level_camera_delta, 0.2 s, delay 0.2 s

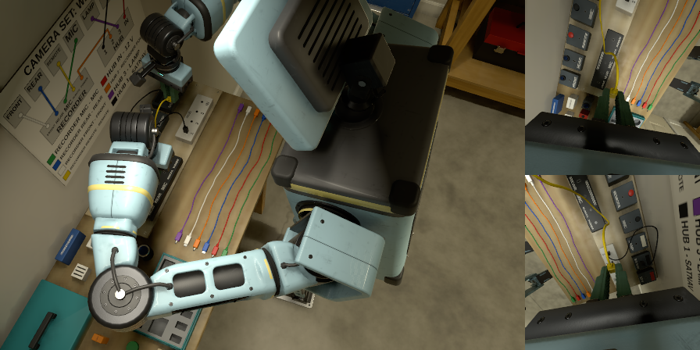R -212 893 630, -8 100 -4, -87 -5 48, 12. L -234 893 420, -3 100 8, 97 5 -22, 12. Base. Camera 1113, 2 91 42, 100 -3 0

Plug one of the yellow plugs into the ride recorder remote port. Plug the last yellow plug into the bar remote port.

R423493447469505517488 L489493538535495492488 B500500500
